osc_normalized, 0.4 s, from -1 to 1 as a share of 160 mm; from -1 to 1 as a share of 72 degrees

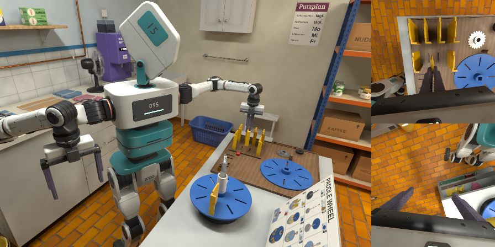R 328 -383 261, 0 0 -100, 0 100 0, 128. L 263 578 162, 0 0 -100, 84 54 0, 5. Base. Camera 974 -443 768, -72 54 -44, 59 80 3

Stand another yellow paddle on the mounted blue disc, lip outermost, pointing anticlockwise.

[0.000, 0.000, 0.000, 0.000, 0.000, 0.000, -1.00, 0.382, -0.436, 0.165, 0.000, -0.001, 0.216, 1.00, 0.000, 0.000, 0.000]
